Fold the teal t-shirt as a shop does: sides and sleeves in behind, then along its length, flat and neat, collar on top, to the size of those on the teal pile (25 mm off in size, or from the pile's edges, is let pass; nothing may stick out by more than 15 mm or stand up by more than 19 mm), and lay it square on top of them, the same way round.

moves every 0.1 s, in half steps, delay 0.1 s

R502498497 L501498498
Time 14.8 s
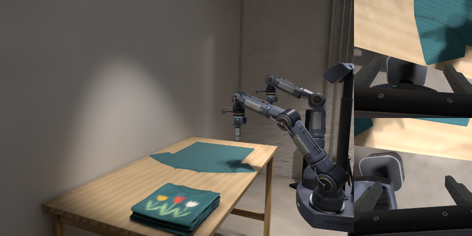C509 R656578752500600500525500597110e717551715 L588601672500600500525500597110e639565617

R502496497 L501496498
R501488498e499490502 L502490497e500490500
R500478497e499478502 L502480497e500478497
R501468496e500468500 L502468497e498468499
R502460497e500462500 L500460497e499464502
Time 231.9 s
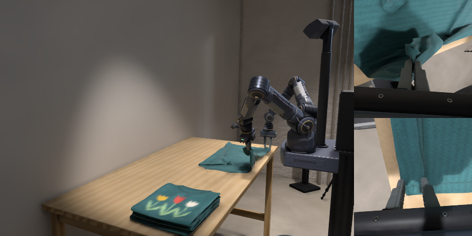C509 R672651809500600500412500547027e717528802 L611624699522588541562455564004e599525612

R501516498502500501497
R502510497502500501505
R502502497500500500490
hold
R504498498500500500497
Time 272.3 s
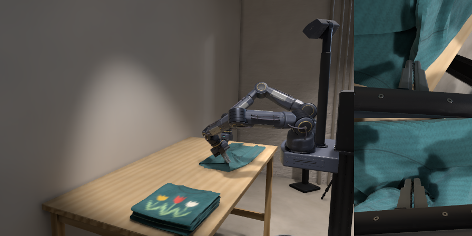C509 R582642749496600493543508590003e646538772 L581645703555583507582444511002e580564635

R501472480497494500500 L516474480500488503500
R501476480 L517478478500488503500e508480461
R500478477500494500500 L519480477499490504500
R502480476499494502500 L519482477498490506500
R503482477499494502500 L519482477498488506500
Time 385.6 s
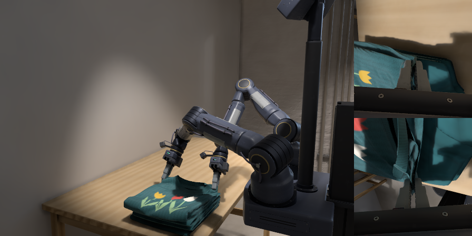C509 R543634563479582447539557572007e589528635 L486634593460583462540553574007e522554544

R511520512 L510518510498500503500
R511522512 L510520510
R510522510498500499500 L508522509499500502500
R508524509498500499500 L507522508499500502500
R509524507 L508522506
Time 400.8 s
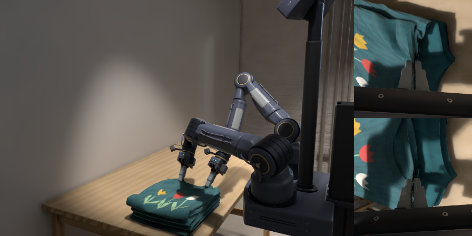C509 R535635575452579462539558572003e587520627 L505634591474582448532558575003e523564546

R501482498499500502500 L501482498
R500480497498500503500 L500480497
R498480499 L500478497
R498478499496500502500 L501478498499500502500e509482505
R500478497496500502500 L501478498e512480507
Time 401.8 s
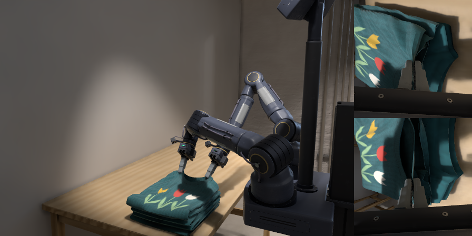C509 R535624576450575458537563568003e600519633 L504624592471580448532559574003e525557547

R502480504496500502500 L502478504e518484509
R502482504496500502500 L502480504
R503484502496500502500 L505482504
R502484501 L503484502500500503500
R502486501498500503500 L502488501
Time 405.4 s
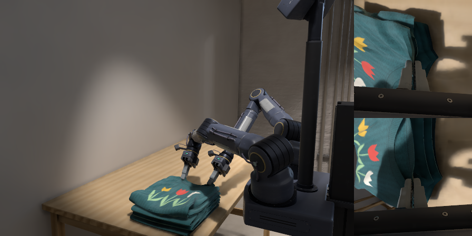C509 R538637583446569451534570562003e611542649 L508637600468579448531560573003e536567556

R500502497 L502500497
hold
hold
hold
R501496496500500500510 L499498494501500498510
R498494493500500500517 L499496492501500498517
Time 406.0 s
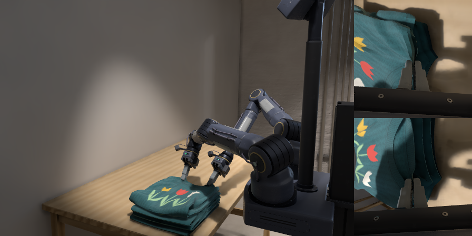C509 R538637583446569451534570562003e611542649 L508637600468579448532561573003e536567556

R496494492 L498494490
R496494492500500500516 L498492490500498500523
R498494493 L498492490
R498496493 L499494492500500500505
R501498498 L502500497
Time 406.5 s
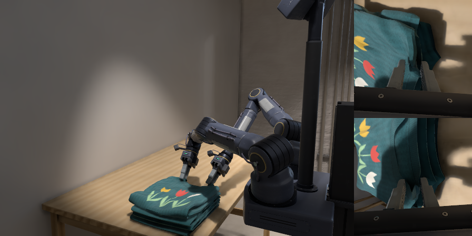C509 R537636582447569451534571562026e609541648 L507636598469580448531560573029e533565554

R506502505502500501504 L505504504
R508504512503500500500 L508506509503500500500
R510506516504500498500 L510504513
R511504519508500496500 L512502517504500498500
R513500518509500495500 L512500520507500498500
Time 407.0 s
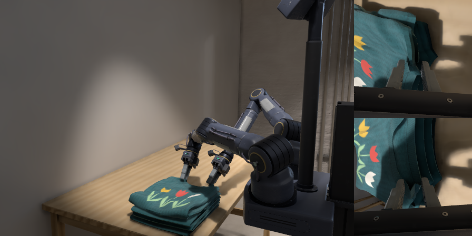C509 R539637584447569452534570563030e612541649 L508637600469580449532559574029e536567555

R515496517511500493500 L512498517511500496500
R513494516513500493500 L510494516511500496500
R510484510515498491500 L508484512511500496500
R508474506514496488500 L508474509511500496500e483482489
R506468502513498487500 L505468504512500494500
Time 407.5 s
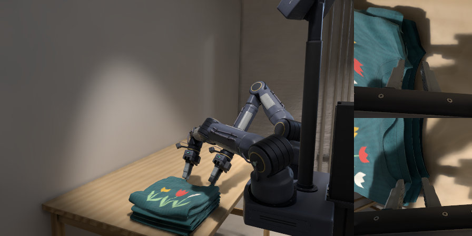C509 R542635589451577459538561570030e610530644 L511636606471585456534552578029e537566556

R504468498512498489500 L503468500512500494500
R504470495512498489500 L500468497511500496500
R505472494513498490500 L501470496511500496500
R503474493512498492500 L501472496509500495500
R505474491511498493500 L499474494508500496500
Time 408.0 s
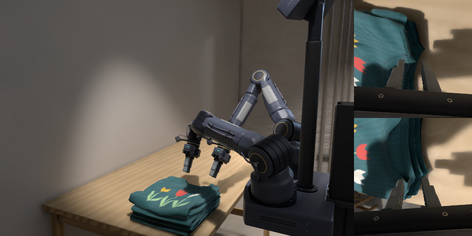C509 R543628589461586468542548577030e608515632 L512628607475590465536542583029e530557551

R506478492508500493500 L501476496507500498500
R505478491508500493500 L499476494507500498500
R502480491507500495500 L499480494507500498500
R502484491505500497500e500488487 L499484494505500497500
R504492495504500498500e501496496 L499490494
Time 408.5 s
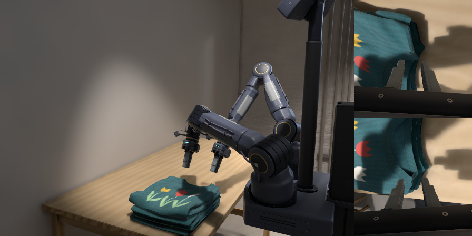C509 R544622588466590474544539581030e608508624 L511622606478593471537536586029e526551546

hold
R500498497
L501498498
hold
L501496496502500501503
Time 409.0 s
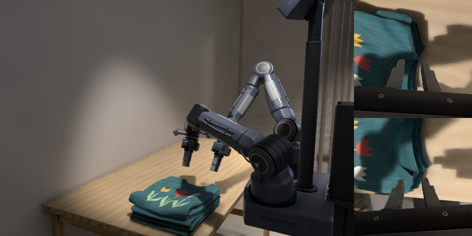C509 R544621587467591476544538581030e608507623 L511621606479594472537534586029e525550545

L494488485504500498500
L487478472507500495504
L483470463511500493500
L481466459511500493500
L478464454511500493500e458470433
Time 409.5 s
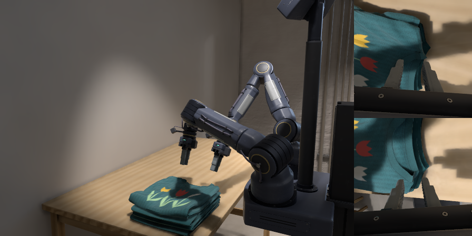C509 R544621587467591476544538581030e608507623 L508617600482596477538528588033e520545538

L476466450512500492503e458474431
L473466445512502492500e462472423
L471468441509502492500e469474424
L469470437508500493500e471476421
R502496497 L470472432508500493503
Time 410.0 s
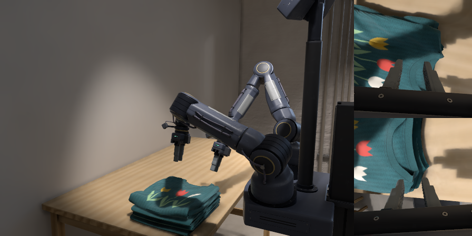C509 R544621587467591476544538581030e608507623 L500607585489599488541516590036e508536514

R504486495502498497500 L469476429508502493500
R504472495504498495500 L468476425507502495500
R503460493505500494500 L470476422507502495500e489484414
R503456490505500494503 L470478422507502495504e492488414
R500452487506498492500 L468480421507500495500e498486416
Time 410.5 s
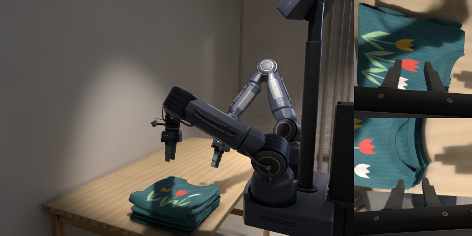C509 R544615586470593478545534583030e611504621 L492602567493600494543508590043e505530496

R500450487506498492500 L468482418507500495500e504484418
R500448484507498491500 L470484419507502495500e507488421
R501448480506498489500 L472486423507502495503e510492426
R498444478506498489500 L470486425507502495500e512494430
R494444475506498489500 L470488425507502495500e515496433
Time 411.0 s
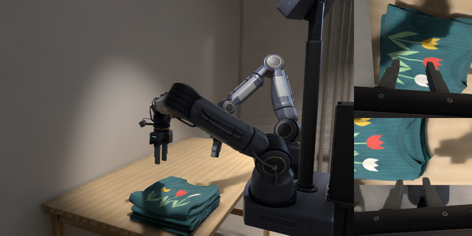C509 R544601582479596483546525585033e616499615 L483598547498600500544501590046e506527474

R493444471506498489500 L472490429507502495500e516498438
R490442464506498489503 L473492432507502495503e515502443
R488444460506498487500 L473492435507502495500e514504447
R485452458506498487500 L476494440507502495500
R483458458504500488500 L478494444507502495500
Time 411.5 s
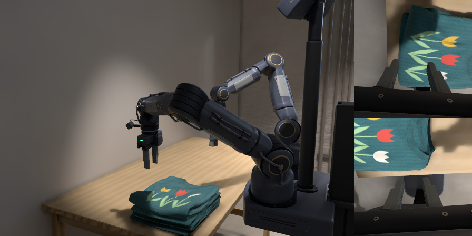C509 R541586574490599489547515587033e613497611 L476596529502600507546493589049e510526457

R483464458504500488504 L482494449507502495500
R482470455504498488500 L482496455505502497500
R482476455504498488505 L486498463504502498500
R481480457503500490500 L493498479
R481482457502500491506 L499498492501500498500
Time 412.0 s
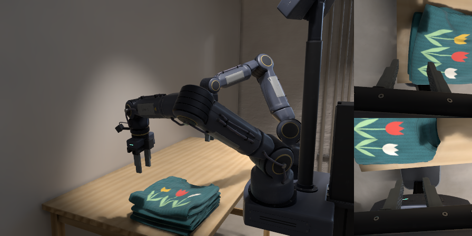C509 R535578562501600493547506588038e600499608 L470595517506599512547486587049e514527448

R483486458502500491500 L503498500
R483488458502500491500
R483492463502500494500
R488494470502500494500
R495496483
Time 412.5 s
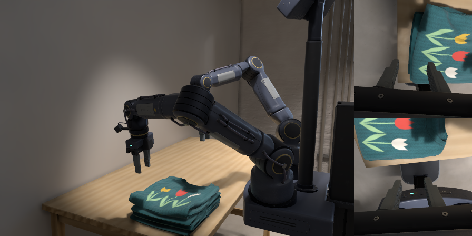C509 R530575551508600495548500588039e587502602 L470595516507599513547486587049e514527447

hold
hold
hold
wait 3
R505498504 L503498502
hold
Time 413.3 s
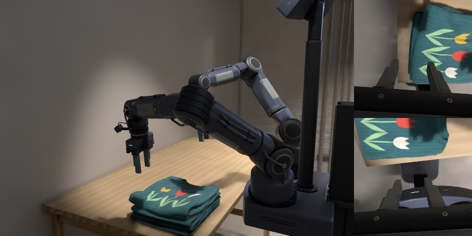C509 R529575550509599495548500588039e584503600 L470595516507599513547486587049e514527447

hold
L504498501
hold
L510500500499500502497
L521506496e505502491
L531510494
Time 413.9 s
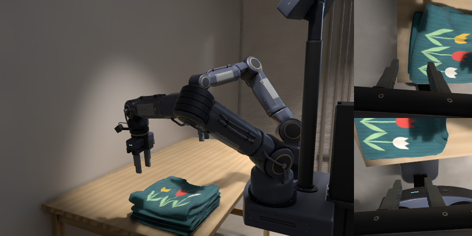C509 R529575550509599495548500588039e585502601 L471595517506599512547486587049e514527447

L537514492500500500496
L542516493497500500490
L545520492
L546522493499500502493
L547526492499500502500
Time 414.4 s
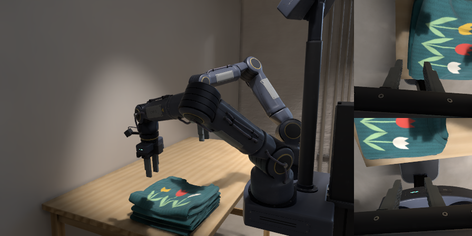C509 R529575550509599495548500588039e585503600 L480600515506599511547488587036e518524444

L550528492499500502493e513496487
L549530493
L549534493497500500493
L548534495
L549538496497500500494
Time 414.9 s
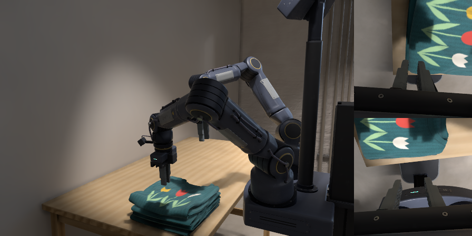C509 R529575550509599495548500588039e585503601 L492608512505599510547489588015e522522441

L548540495496500502500
L547542496496500502493e493506502
L541542497e488512503
L532542498499500502500e483516505
L523542500
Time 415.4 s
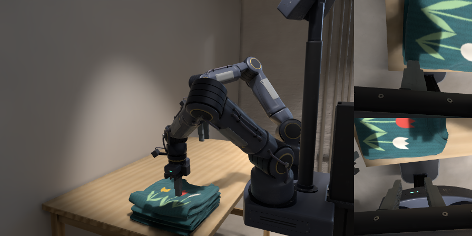C509 R529575550509599495548500588039e585503600 L505620511504600507547492588000e521523442

L514542501
L510540500
L507538501
L506534502
L504528501
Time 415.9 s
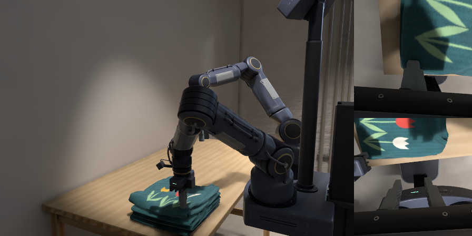C509 R529575550509599495548500588039e585503600 L507630511503600506547493588000e516528443

L503524500
L503520500e486522502
L502518501e487520500
L502514501e490516502
L503512500
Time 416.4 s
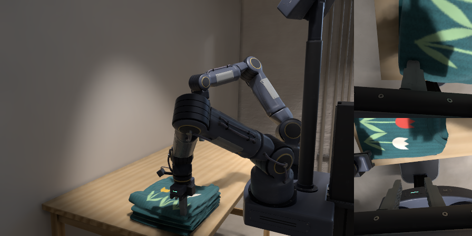C509 R529575550509599495548500588039e585502601 L508637511503600506547493588000e512533444

L503510500
L503510500
L501510498
hold
hold
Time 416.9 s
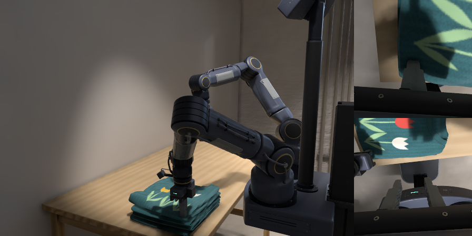C509 R530575550509599495548500588039e585502601 L508638511503600507547493588000e511534444

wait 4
L501506498
L502502497
hold
L505504497
L507504495
L508504493
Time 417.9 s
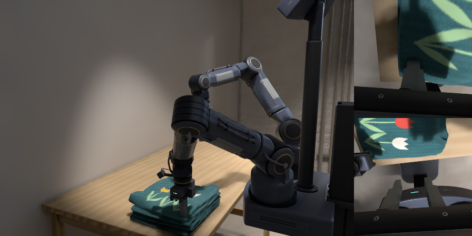C509 R529575550509599495548500588039e585503601 L508638511503600507547493588000e512534444

R503500500 L508504493
L511504493
L511504493
L511504493
L512504492
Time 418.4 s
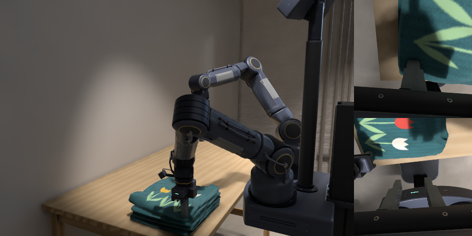C509 R529575550509599495548500588039e585503601 L509638510503600507547493588000e512533444

L512504492
L511504493
L511504493
hold
hold
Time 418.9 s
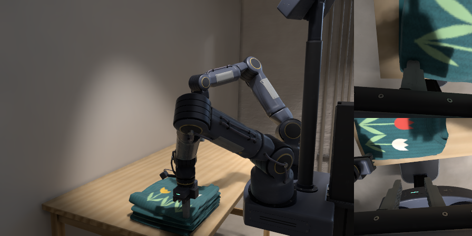C509 R529575550509599495548500588039e585503601 L510638509502600507547493588000e513532443

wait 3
L505500497
L505496497
L504490498
L504482498
L503474500
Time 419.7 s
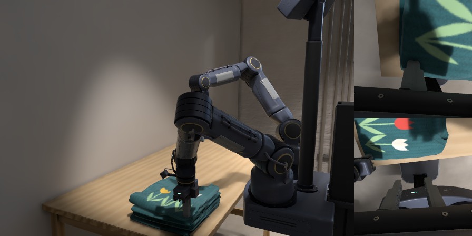C509 R529575550509599495548500588039e585503600 L511637509503600507547493588000e514531443

L502468501
L496468505e512486497
L488466508499500502510e508490499
L483464512499500502506
L482464513499500502507
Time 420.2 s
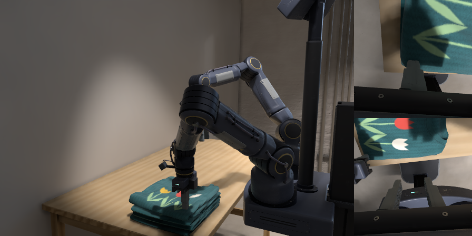C509 R529575550509599495548500588039e585503600 L508628510502600506547494588000e518526443

L479464517
L478466518499500502509
L473474522
L467482525499500502509
L462486526499500502500e479514517
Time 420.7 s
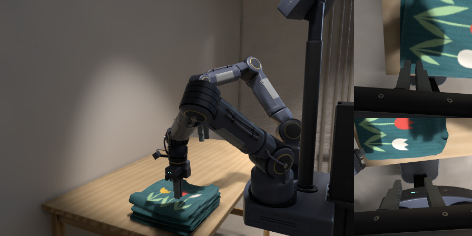C509 R529575550509599495548500588039e585503600 L502621515502600505547495588011e518524445

L456486529499500504504e476518517
L454488532
L451488535499500504505
L449490538501500506500
L445490540501500506505
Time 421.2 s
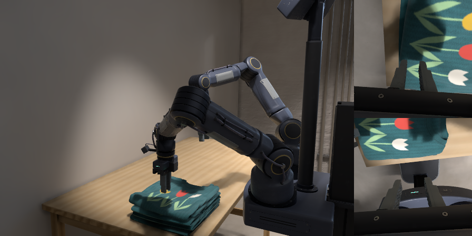C509 R529575550509599495548500588039e585503600 L489618523499600504548497588020e512528451

L443492539e471526533
L442492541501500506504e471528536
L442494541e474524538
L445496540501500506504e475524541
L445498540e475528544
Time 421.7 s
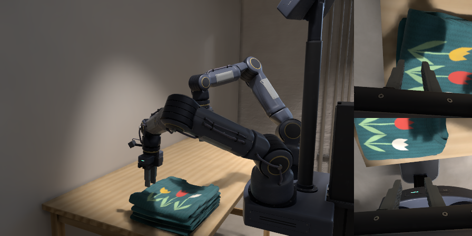C509 R529575550509599495548500588039e585502600 L472616535495600505547498588033e504535463

L442502541499500504504e475532547
L441506542499500504500
L441510542501500506500
L442514541
L447516537502500504503
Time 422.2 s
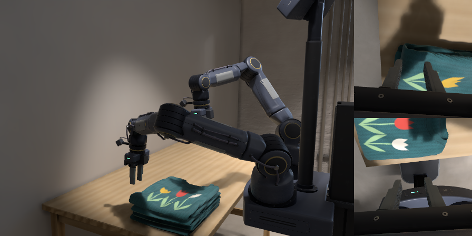C509 R529575550509599495548500588039e585502600 L457618545492600505547500588037e499542473

L458518530
L470522522500500503500
L479530517
L486540512e491536521
L491546508e492538514
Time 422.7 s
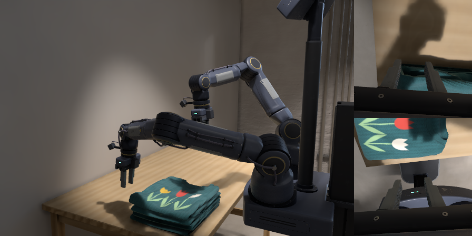C509 R530575550509599495548500588039e585502600 L448625551491599505548500588040e496549484

L495550503e493534512
L500546500e494530508
L503540500
L507534498
L508530496
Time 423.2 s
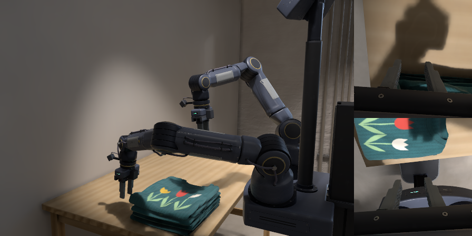C509 R529575550509599495548500588039e585503600 L447639552491599505548500588040e494558486

L507518498
hold
hold
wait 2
L507496498
L512498494
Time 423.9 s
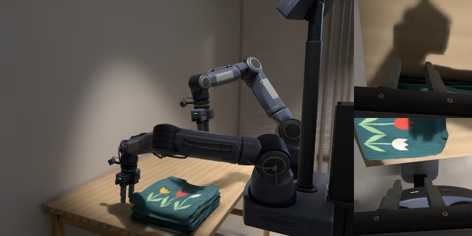C509 R529575550509599495548500588039e585503600 L448641552491599505548500588040e494559486

L516498493
L517498491
L517498491
L516498493
L516498493
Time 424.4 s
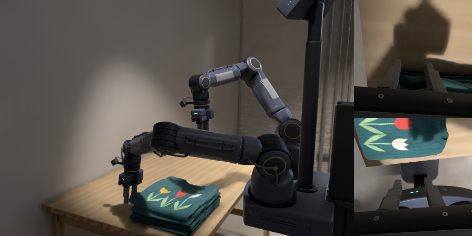C509 R529575550509599495548500588039e585503600 L451641550491599505548500588040e494557483

L516500493
L515500494
L512498494
L511496496
L511498496
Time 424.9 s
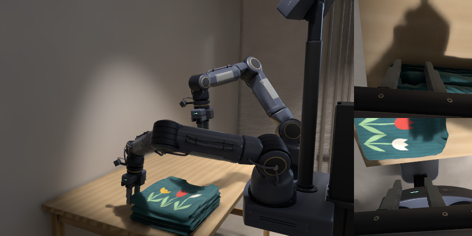C509 R529575550509599495548500588039e585503600 L454641548491599505548500588040e495555480

L510498498
L508500496
hold
hold
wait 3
L499498502
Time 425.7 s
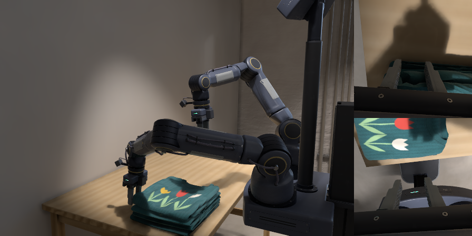C509 R529575550509599495548500588039e585503600 L456641547491599505548500588040e495554479

L498498503
L493498505
L489498507e497514510
L485498509e497518510
L483496509
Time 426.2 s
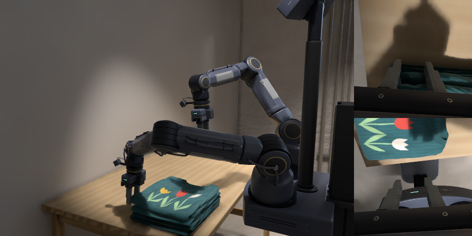C509 R529575550509599495548500588039e585503600 L453641549491599505548500588040e494556480

L484488507
L488480506503500500503
L489474501504500498500
L485470496504500498506
L488468493505500497500
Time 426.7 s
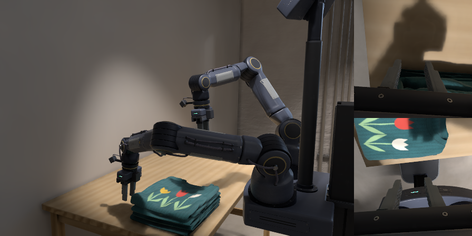C509 R530575550509599495548500588039e585502600 L449637550492599507548498588040e494557482

L492466488508500496509
L494466482511500493500
L494464475512500492505
L495466471514500488500
L496464466516500487506
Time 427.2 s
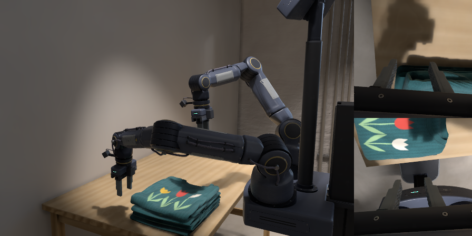C509 R529575550509599495548500588039e585502600 L446629545498599516547487587055e495554477

L499466466514502486500
L501468467514502486508
L503470464514502486500e505512465
L508472461514502486508e504516463
L517474457514502486500
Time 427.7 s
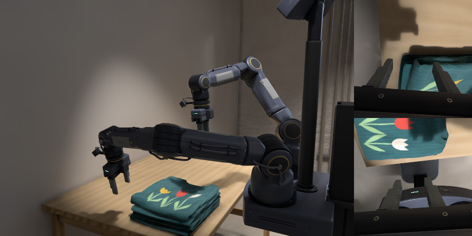C509 R529575550509599495548500588039e585503600 L446620536511595529545470584075e496555466

L521476455512502484507
L524478458512504484500
L527480460512504484507
L530482463511504486500
L532484467510504488507
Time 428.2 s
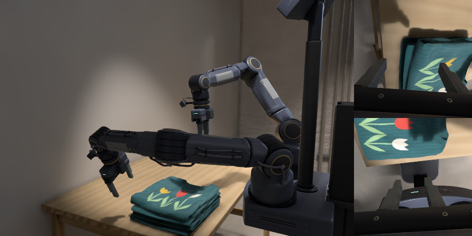C509 R529575550509599495548500588039e585503600 L452614523526588540542453577091e500557453

L531488471509504489500
L531490474507504488505
L533490475507504488500
L532490477507502491504
L532492479506502492500e511510473
